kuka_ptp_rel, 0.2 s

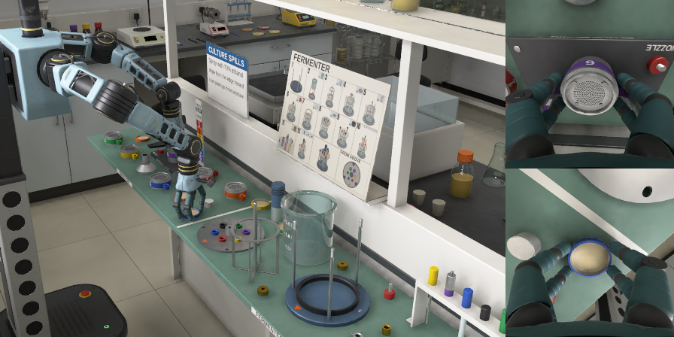R joints 93 85 -132 103 -101 52 -11, 351 -446 17, 0 0 -100, -83 -55 0, 47, tips 19 -31 131, 19 32 131, -19 32 131, -19 -32 131. L joints 84 -2 -117 63 -86 59 155, 501 -46 54, 7 -4 -100, 3 100 -4, 67, tips 19 41 131, 19 -42 131, -19 -41 131, -19 40 131. Torso joints 759. Base. Camera -403 -2007 925, 49 77 -41, 85 -53 0

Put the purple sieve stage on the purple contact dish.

R: GRIP(29.0)
R: SET_thumb({thumb_x 0.0, thumb_y 1.2, thumb_z 0.0})
R: SET_index({index_x 0.0, index_y -1.0, index_z 0.0})
R: SET_middle({middle_x 0.0, middle_y -1.2, middle_z 0.0})
R: SET_ring({ring_x 0.0, ring_y 2.3, ring_z 0.0})
L: PTP_REL {A1 2.89, A2 1.55, A3 1.06, A4 3.61, A5 0.68, A6 1.62, A7 1.24}
L: GRIP(81.3)
L: SET_thumb({thumb_x 0.0, thumb_y 2.8, thumb_z 0.1})
L: SET_index({index_x 0.0, index_y -3.5, index_z 0.1})
L: SET_middle({middle_x 0.0, middle_y -3.5, middle_z 0.0})
L: SET_ring({ring_x 0.0, ring_y 3.3, ring_z 0.0})
